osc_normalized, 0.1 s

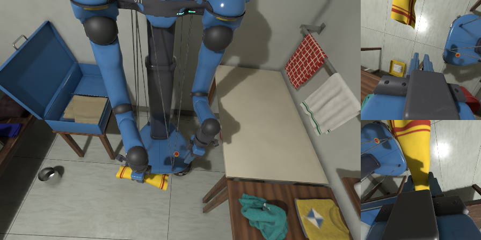R 465 -79 377, 0 0 -100, 98 -21 0, 38. L 399 133 409, 24 -34 -91, -97 1 -26, 14. Base. Camera 737 0 1215, -57 11 -81, 5 99 10

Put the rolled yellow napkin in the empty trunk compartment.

[0.000, 0.000, 0.000, 0.000, 0.000, 0.000, 0.28, 0.000, 0.000, 0.000, 0.000, 0.000, 0.000, 0.71, -0.001, -0.002, -0.002]
